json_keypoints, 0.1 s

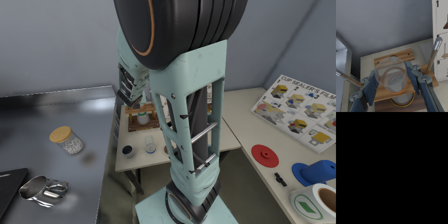R 552 -18 212, 69 -23 -68, -31 -95 1, 56. Base. Camera -9 96 669, 61 -34 -71, -48 -88 0
{"arm": {"points": [468.8, 9.6, 294.3, 563.5, 17.7, 211.9, 540.0, -54.6, 212.8]}, "base": [0.0, 0.0, 0.000]}

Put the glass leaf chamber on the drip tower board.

{"arm": {"points": [468.8, 9.6, 288.3, 562.0, 13.0, 206.0, 541.6, -49.8, 206.8]}, "base": [-0.1, -0.1, 0.000]}
